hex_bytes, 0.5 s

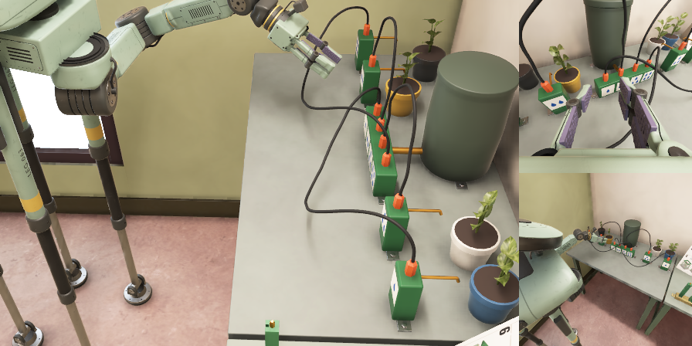R 154 731 1194, 78 47 -41, -46 0 -89, 45. Base. Camera 905, -1 67 74, 100 1 0

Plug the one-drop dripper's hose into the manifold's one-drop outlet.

8098007E07FD7ED7FE9F4800800800
